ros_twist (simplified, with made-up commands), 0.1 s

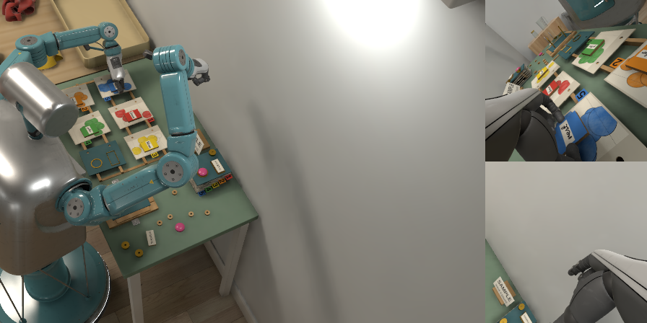R 530 -208 467, 0 0 -100, 100 0 0, 72, tips 15 -12 123, 16 106 124, 6 44 74. L 583 255 21, 0 0 -100, 30 95 0, 23, tips 16 -20 107, 17 -73 107, 6 -44 64. Base. Camera -226 -957 1665, 47 32 -82, 70 -70 12

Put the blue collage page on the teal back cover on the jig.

right_twist: {linear: {x: 0.000, y: 0.000, z: 0.000}, angular: {x: 0.00, y: 0.00, z: 0.00}}
right_gripper: {position: 0.071}
right_thumb: {thumb_x: 0.000, thumb_y: 0.000, thumb_z: 0.000}
right_index: {index_x: 0.000, index_y: 0.000, index_z: 0.000}
right_middle: {middle_x: 0.000, middle_y: 0.000, middle_z: 0.000}
left_twist: {linear: {x: -0.001, y: 0.002, z: 0.143}, angular: {x: 0.00, y: 0.00, z: 0.00}}
left_gripper: {position: 0.008}
left_thumb: {thumb_x: 0.000, thumb_y: 0.000, thumb_z: 0.000}
left_index: {index_x: 0.000, index_y: 0.000, index_z: 0.000}
left_middle: {middle_x: 0.000, middle_y: -0.010, middle_z: -0.015}
cmd_vel: {linear: {x: 0.000, y: 0.000}, angular: {z: 0.00}}
